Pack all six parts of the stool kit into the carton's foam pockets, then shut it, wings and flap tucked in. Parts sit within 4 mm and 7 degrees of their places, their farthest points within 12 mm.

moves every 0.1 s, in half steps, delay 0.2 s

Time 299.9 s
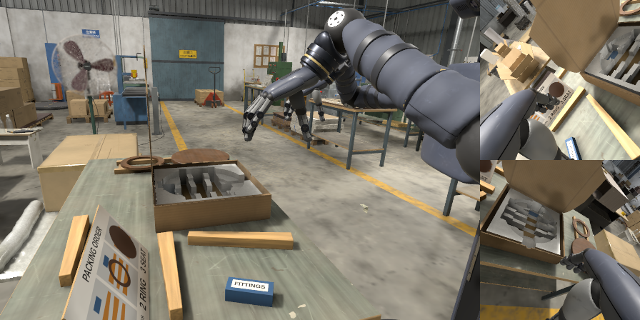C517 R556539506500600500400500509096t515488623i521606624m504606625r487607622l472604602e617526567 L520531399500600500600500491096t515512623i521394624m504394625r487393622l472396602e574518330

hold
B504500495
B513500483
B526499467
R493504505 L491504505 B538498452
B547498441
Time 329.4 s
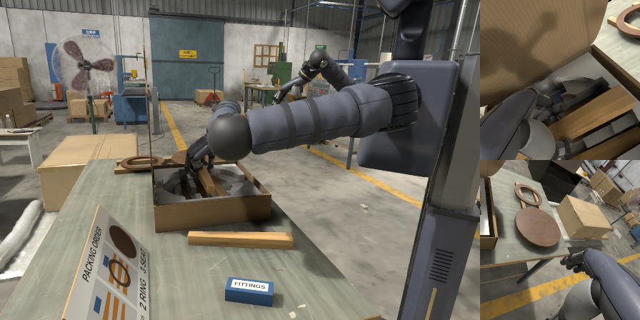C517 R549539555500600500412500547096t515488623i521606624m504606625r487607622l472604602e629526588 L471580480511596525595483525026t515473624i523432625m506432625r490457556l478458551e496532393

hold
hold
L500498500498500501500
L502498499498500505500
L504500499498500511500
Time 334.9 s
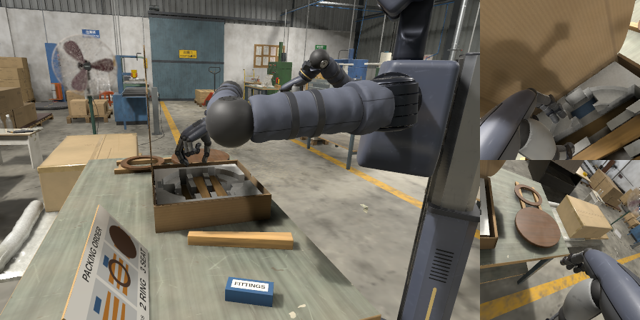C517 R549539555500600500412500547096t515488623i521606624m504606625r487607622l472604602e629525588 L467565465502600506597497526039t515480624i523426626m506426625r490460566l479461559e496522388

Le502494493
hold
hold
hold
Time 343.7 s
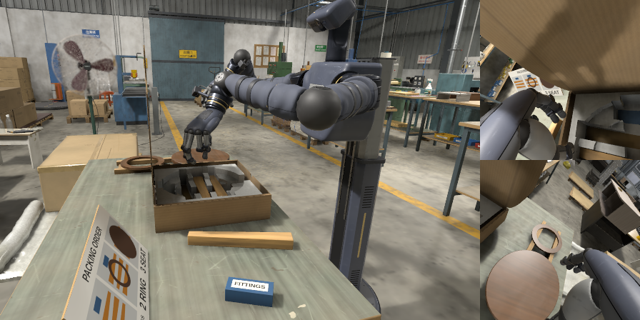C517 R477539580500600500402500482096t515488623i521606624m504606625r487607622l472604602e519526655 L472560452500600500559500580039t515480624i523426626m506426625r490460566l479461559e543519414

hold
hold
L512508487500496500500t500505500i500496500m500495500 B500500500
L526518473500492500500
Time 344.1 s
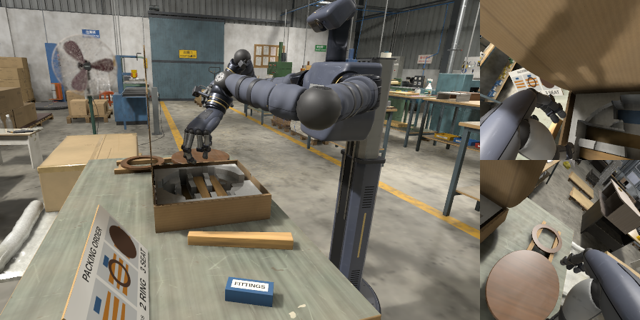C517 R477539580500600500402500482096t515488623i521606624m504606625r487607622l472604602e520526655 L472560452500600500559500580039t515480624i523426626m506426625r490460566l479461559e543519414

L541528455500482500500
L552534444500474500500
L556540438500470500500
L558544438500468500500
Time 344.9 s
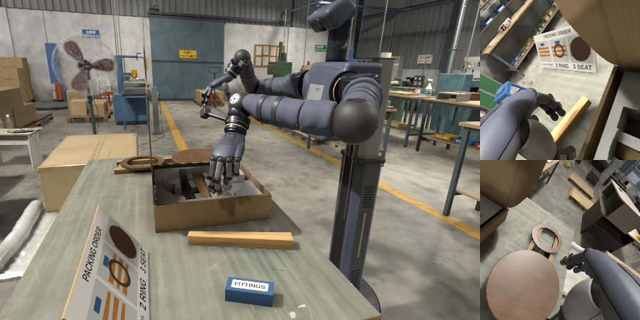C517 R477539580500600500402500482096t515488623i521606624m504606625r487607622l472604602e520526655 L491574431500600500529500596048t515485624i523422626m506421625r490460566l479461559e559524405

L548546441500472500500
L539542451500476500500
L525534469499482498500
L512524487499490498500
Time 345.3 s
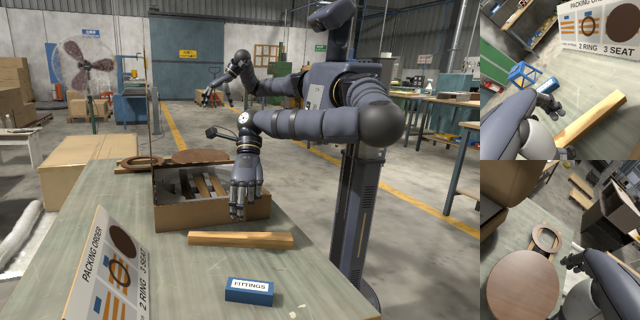C517 R477539580500600500402500482096t515488623i521606624m504606625r487607622l472604602e520526655 L503585417500600500506500600048t515485624i523422626m506421625r490460566l479461559e573525400

L503512497
hold
L500500500
hold
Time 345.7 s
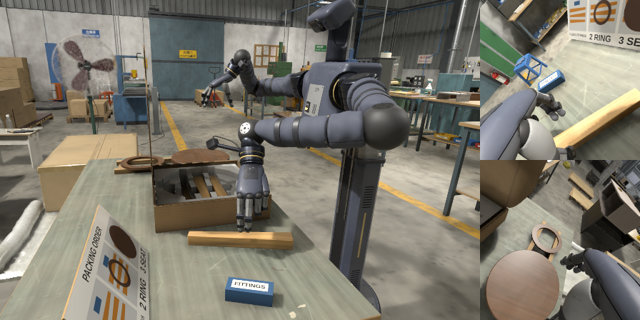C517 R477539580500600500402500482096t515488623i521606624m504606625r487607622l472604602e520526655 L504588415501600500502500600048t515485624i523422626m506421625r490460566l479461559e573526400

hold
hold
hold
L498500501
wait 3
L501512502
L501526502
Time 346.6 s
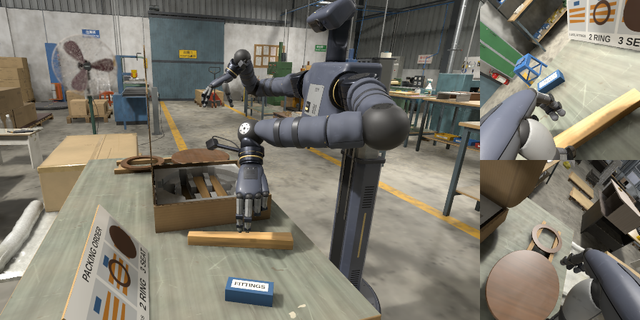C517 R477539580500600500402500482096t515488623i521606624m504606625r487607622l472604602e520526655 L504589415501600500502500600048t515485624i523422626m506421625r490460566l479461559e573526400

L501538502
L501542502
L500538500
L500528500
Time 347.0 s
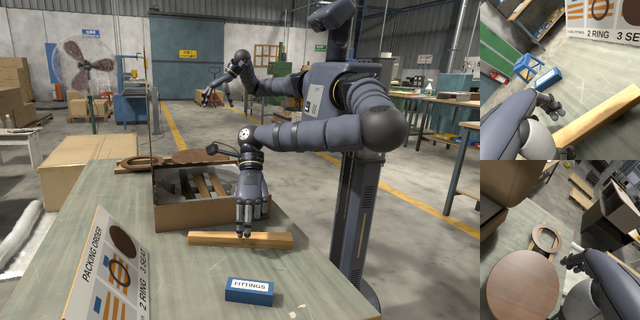C517 R477539580500600500402500482096t515488623i521606624m504606625r487607622l472604602e520526655 L504593415501600500502500600048t515485624i523422626m506421625r490460566l479461559e572528401

L501514502
L500504500
hold
hold
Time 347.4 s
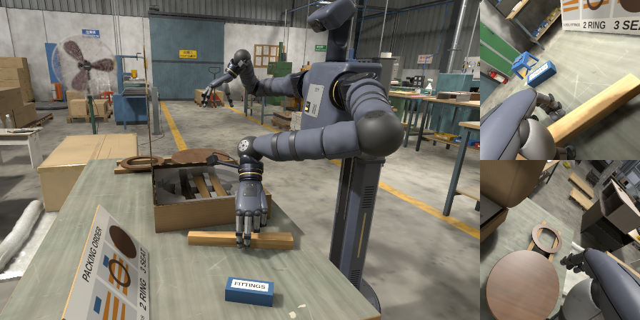C517 R477539580500600500402500482096t515488623i521606624m504606625r487607622l472604602e520526655 L504600415501600500502500600048t515485624i523422626m506421625r490460566l479461559e571530401

L500500500t500494500i500505500m500504500
L500502500t500486500i500512500m500512500
Li500512500m500512500
Lt500496499i500502499m500502499
Lt501488497i499506498m500505498r500500498l500499498
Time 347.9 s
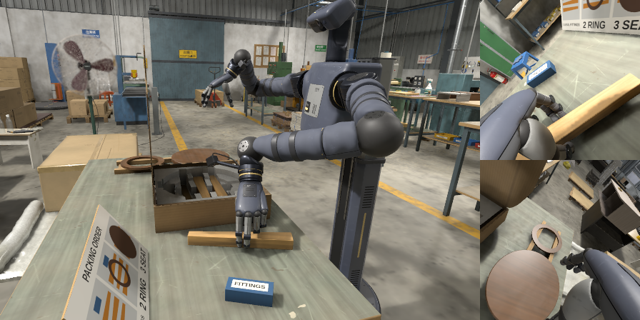C517 R477539580500600500402500482096t515488623i521606624m504606625r487607622l472604602e520526655 L504600415501600500502500600028t515474625i524431626m506431626r490460566l479461559e571530401

Lt502478493i499510497m499509496r500500497l500500497
L500496500t503470489i498516496m499515495
L500476500t503470488i498516495r500500497l501500497
L498452501500504500500t503470488i498517495m500515494r500500497
L494424500500512500500t503471489l501499498
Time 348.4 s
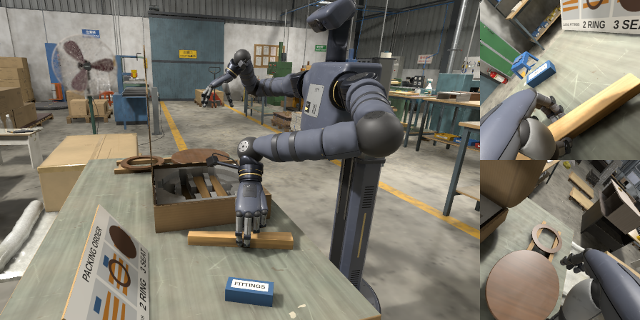C517 R477539580500600500402500482096t515488623i521606624m504606625r487607622l472604602e520526655 L504600415501600500502500600025t515472624i523432625m506432625r490460563l479461557e572530401

L488406502500522500500t503473490i499516496m499514495r500500497l500500498
L480402510500530500500t503475491i499514496m499513495l500500498e509464495
L470410518500534500500t502478492i499512496m499511496r500499497l500500498
L460424530500538500500t502480494i499511497m500510497l500499498
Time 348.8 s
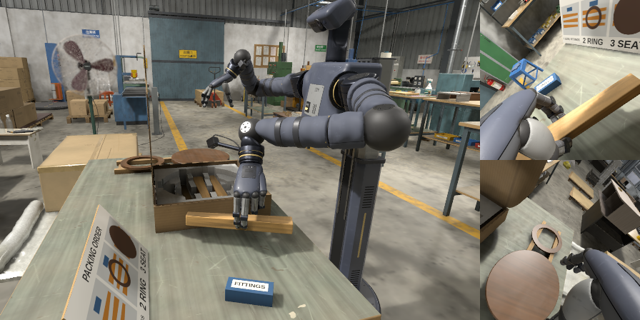C517 R477539580500600500402500482096t515488623i521606624m504606625r487607622l472604602e520526655 L502582416500600500514500599025t515472624i524433625m506432625r490460560l479460554e575523400

L456438542500538500500t502482495i499510498m500509497
L452452554500538500500t502483495i499509498r499499499l500499499
L449462564500538500500m499508497l500499499
L444474574501538502500t501484496i499508498r500499499
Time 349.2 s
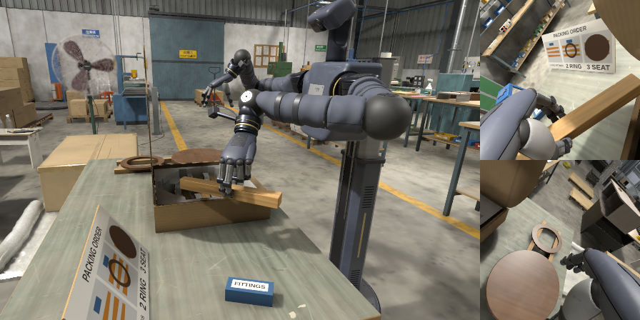C517 R477539580500600500402500482096t515488623i521606624m504606625r487607622l472604602e520526655 L495568422501600500537500593025t515472624i524433625m507432625r490459557l479460552e572521400

L443484581501538502500r500499499e438494523
L442494586500536500500t502483495i499509497
L441502588500536500500r500499499
L442512590501538502500
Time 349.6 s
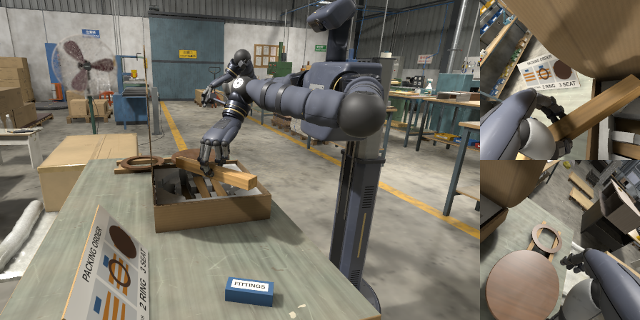C517 R477539580500600500402500482096t515488623i521606624m504606625r487607622l472604602e520526655 L483562437500600500562500578026t515473624i524433625m506432625r490458556l478459551e560520404

L443520588501538502500t502482495m500509497
L447528582500538500500t502480494i498510498e449510534
L450536577500536500500m500510496e453510535
L457544563501536502500
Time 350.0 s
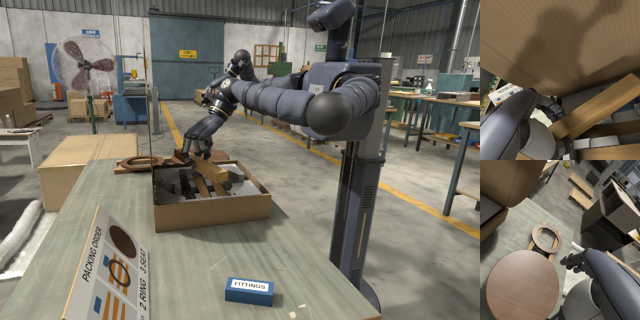C517 R477539580500600500402500482096t515488623i521606624m504606625r487607622l472604602e520526655 L469566459500600500584500555025t515473624i524433625m507432625r490457556l478459551e543522414

L467552549503534501500
L482550526503522501500t502481494i499510497m499509497
L495544508501510502500
L500528500500504500500
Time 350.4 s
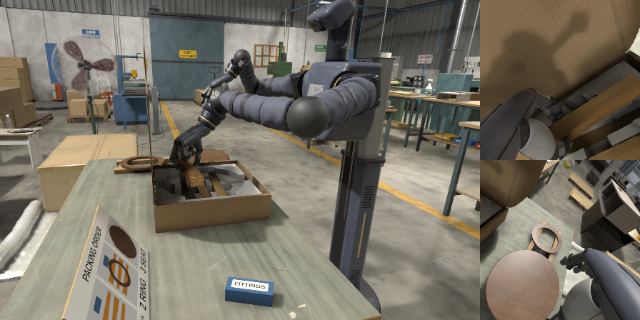C517 R477539580500600500402500482096t515488623i521606624m504606625r487607622l472604602e520526655 L461574471501600500594499534025t515473624i523433626m507432625r490457556l478459551e538526418

hold
hold
hold
L502498499
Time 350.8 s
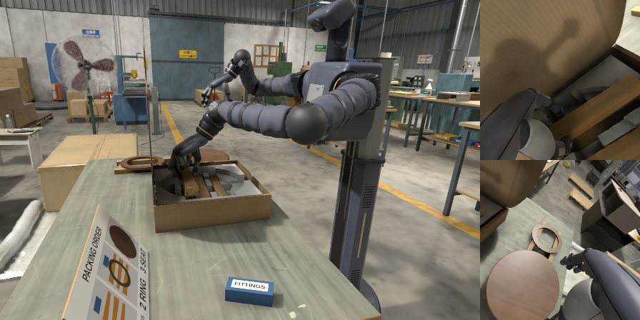C517 R477539580500600500402500482096t515488623i521606624m504606625r487607622l472604602e520526655 L460581472501600500596499529025t515473624i523433625m506432625r490457556l478459551e538529419

L504500500499500503500
L505502502500498504500
L504504500
L502506499
L500510500
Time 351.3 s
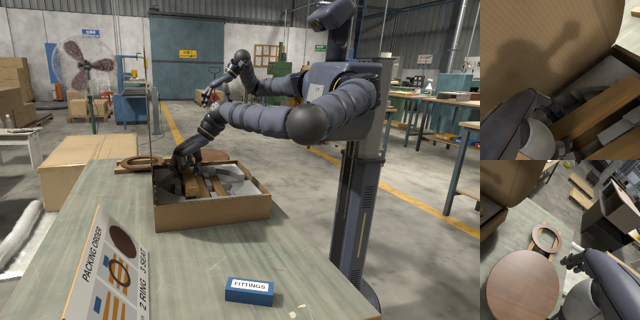C517 R477539580500600500402500482096t515488623i521606624m504606625r487607622l472604602e520526655 L460581472499600500596501530025t515473624i523433625m506432625r490457556l478459551e538529418

L500510500
L500510500
L500508500
hold
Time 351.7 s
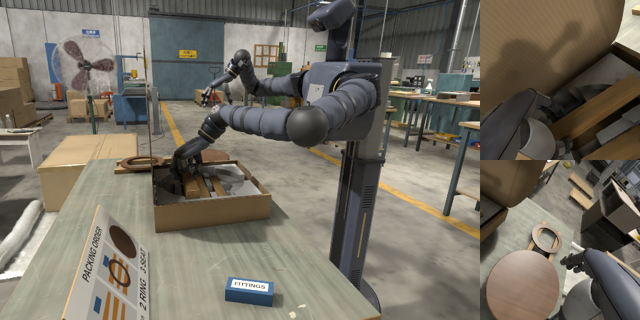C517 R477539580500600500402500482096t515488623i521606624m504606625r487607622l472604602e520526655 L460583472499600500596501530025t515473624i523433625m506432625r490457556l478459551e539530418

hold
L503500501
hold
L500502500
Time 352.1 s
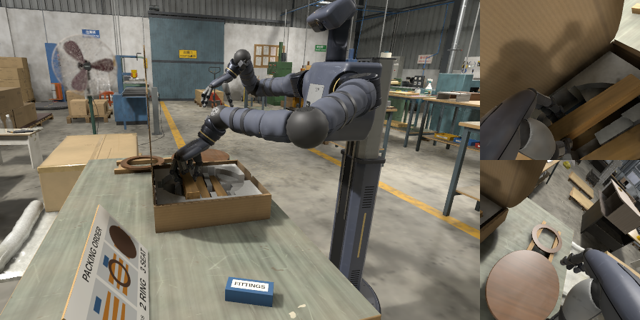C517 R477539580500600500402500482096t515488623i521606624m504606625r487607622l472604602e520526655 L460584472499600500596501530025t515473624i523433625m506432625r490457556l478459551e539531419

L500520500
L500540500
L500546500e501518504
L500542500e500512504
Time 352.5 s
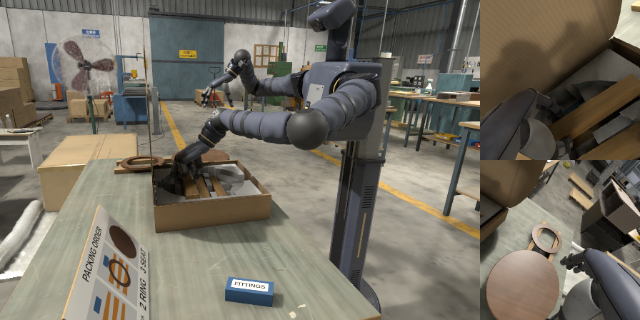C517 R477539580500600500402500482096t515488623i521606624m504606625r487607622l472604602e520526655 L461587472499600500595501530025t515473624i523433625m506432625r490457556l478459551e539532419

L500532500
L502526499
L502514499
hold
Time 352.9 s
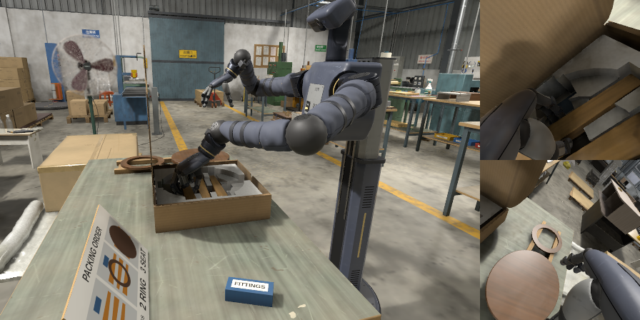C517 R477539580500600500402500482096t515488623i521606624m504606625r487607622l472604602e520526655 L460597472499600500595501530025t515473624i523433625m506432625r490457556l478459551e539536420

L501498502
hold
hold
hold
L500500500t501490498i499505499m500505499
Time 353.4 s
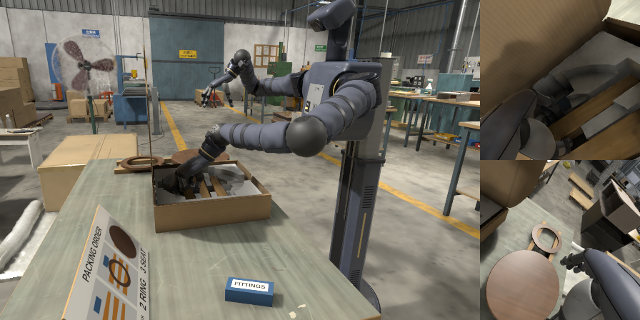C517 R477539580500600500402500482096t515488623i521606624m504606625r487607622l472604602e520526655 L461597472499600500595501530025t515473624i523433625m506432625r490457556l478459551e539536420

Lt499500500i500501500m500501500
Lt500502500i500499500m500499500
Lt500503500i500497500m500497500
Lt500503500i500496500m500496500
Lt500506500i500495500m500495500r500501502l500501501
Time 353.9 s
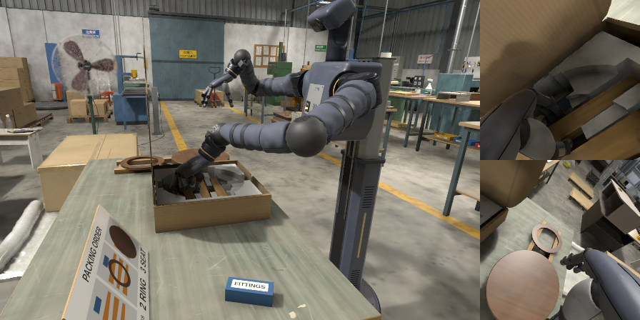C517 R477539580500600500402500482096t515488623i521606624m504606625r487607622l472604602e520526655 L460597472499600500595501530028t515475624i523432626m506431625r490457556l478459551e539536420

Lt500506500m500498500r500503503l500502505
Lt501506500m500499500r500502506
Lr500501504
Lt500505500
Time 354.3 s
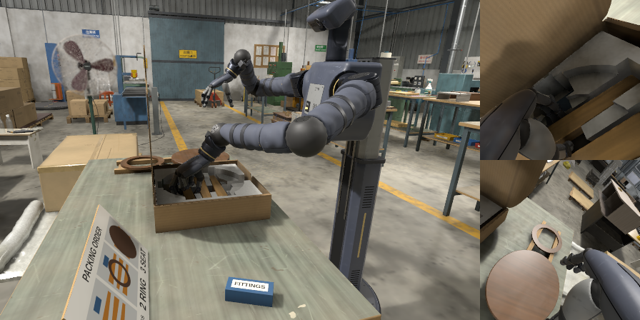C517 R477539580500600500402500482096t515488623i521606624m504606625r487607622l472604602e520526655 L460597472499600500595501530037t515478624i523426626m507426625r490459558l478460554e539536420

L503488501t500505500r500500502l501500502
L503466501t500506500
L502446499r500500502
L499436498t500500501r500500502l500500502
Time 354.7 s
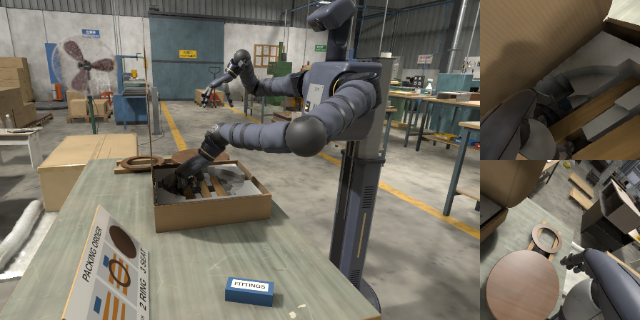C517 R477539580500600500402500482096t515488623i521606624m504606625r487607622l472604602e520526655 L460597472499600500596501530039t515480624i523426626m507426625r490460562l478461556e539536420

L501442497t500497500r500500502
L502456495498498501500r500500502l500500502e500476494
L511470477498492501500e511478485
L524478450498484501500t500499500
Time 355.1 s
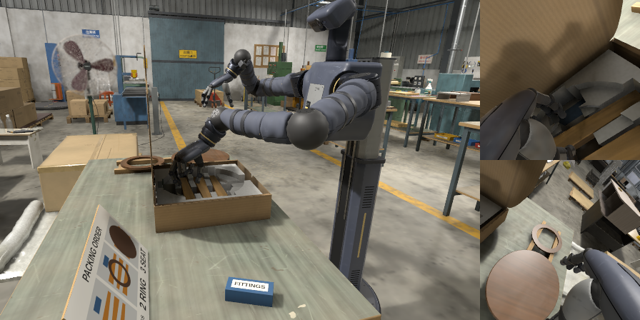C517 R477539580500600500402500482096t515488623i521606624m504606625r487607622l472604602e520526655 L461584472498600500596502530042t515483625i523426626m507426625r490460564l479461559e539531418

L534482425496478501500
L540484412495476504500
L541484405494476502500
L543486405494474502500e559482465
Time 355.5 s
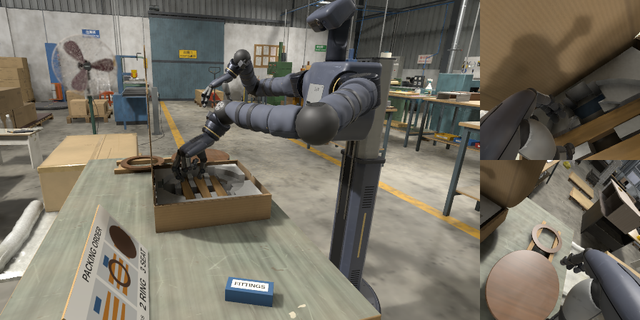C517 R477539580500600500402500482096t515488623i521606624m504606625r487607622l472604602e520526655 L465579462498600498592503540040t515481624i523426626m507426625r490460566l479461560e544528413

L541488405494472502500
L541488404494470500500
L538490402494468500500
L538496401492466501500
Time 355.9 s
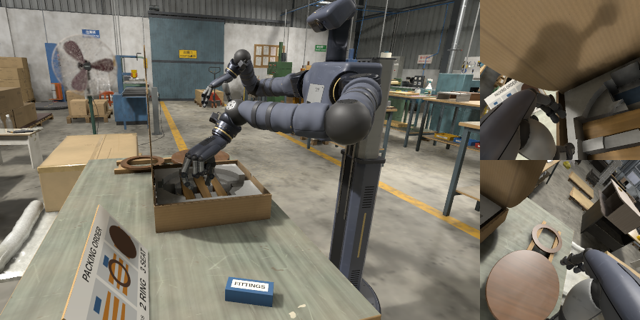C517 R477539580500600500402500482096t515488623i521606624m504606625r487607622l472604602e520526655 L474576441496600493582507557040t515481624i523426626m507426625r490460566l479461560e558525405

L538500402492466501500
L539502404491464499500e536488489
L539504404491464499500
L539510404491464499500
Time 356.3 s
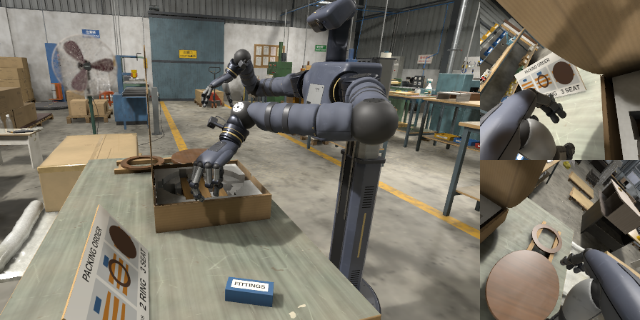C517 R477539580500600500402500482096t515488623i521606624m504606625r487607622l472604602e520526655 L482575420498599487566511575040t515481624i523426626m507426625r490460566l479461560e569524401

L541518405493466498500
L542520407493470498500
L545524409493472498500
L545526410493474498500
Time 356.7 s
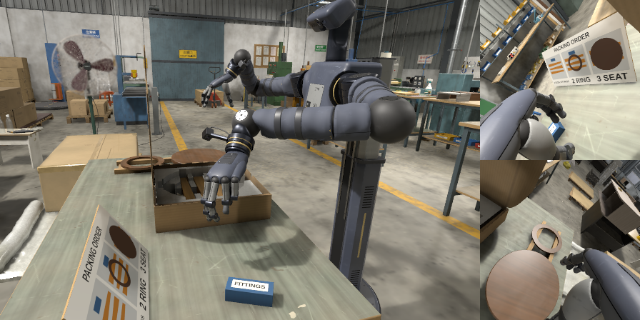C517 R477539580500600500402500482096t515488623i521606624m504606625r487607622l472604602e520526655 L491577399503598482543515589040t515481624i523426626m507426625r490460566l479461560e576522399

L545528415495478498500
L541528423496480500500
L534528442497486499500
L522524466497490499500
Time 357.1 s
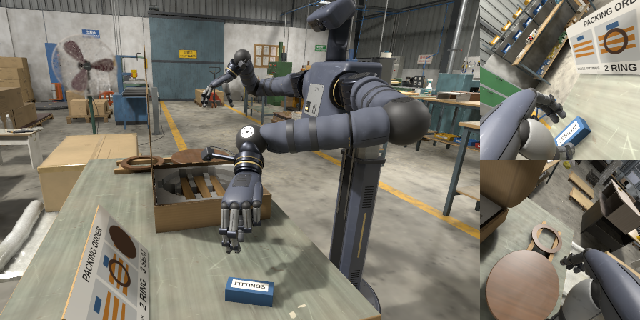C517 R477539580500600500402500482096t515488623i521606624m504606625r487607622l472604602e520526655 L501582379508597478526519595040t515481624i523426626m507426625r490460566l479461560e582523399

L510516486
hold
L500502500
hold
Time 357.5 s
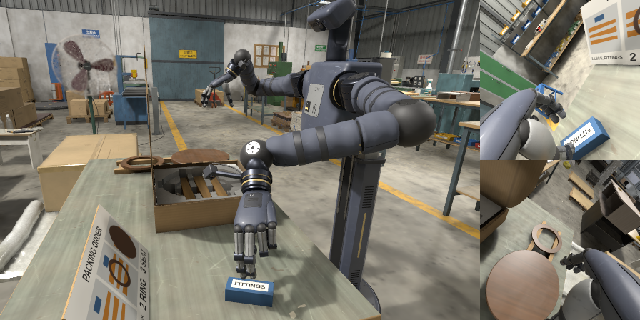C517 R477539580500600500402500482096t515488623i521606624m504606625r487607622l472604602e520526655 L506588370510597477518520596040t515481624i523426626m507426625r490460566l479461560e584523398

hold
Lt500501500i500498500
Lt500507501i499491501m499508497
Lt500518501i496479501m498522480
Lt500526500i495477500m499529460
Lt500524498i494479497m501520456
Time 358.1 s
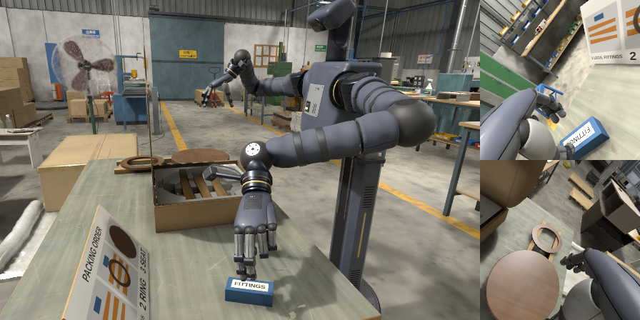C517 R477539580500600500402500482096t515488623i521606624m504606625r487607622l472604602e520526655 L506588370510597477518521596044t515485625i523420626m506431623r490460566l479461560e584523398

Li495488497
Lt500506498m501501489
Lm500500496
hold
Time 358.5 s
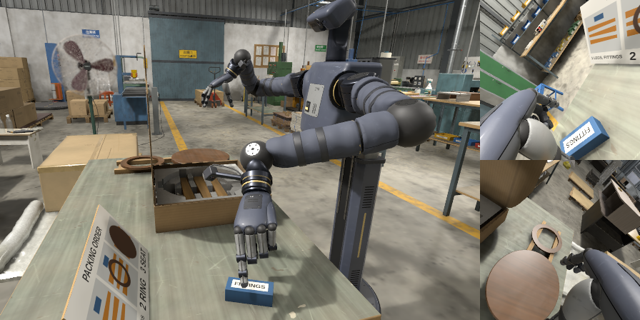C517 R477539580500600500402500482096t515488623i521606624m504606625r487607622l472604602e520526655 L506588370510597477518521596070t515511623i516395624m506456577r490460566l479461560e584523398

hold
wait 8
L500508500t500490502i500510502
L500518500t500483502i500517502
L499526503t500484501i500516501
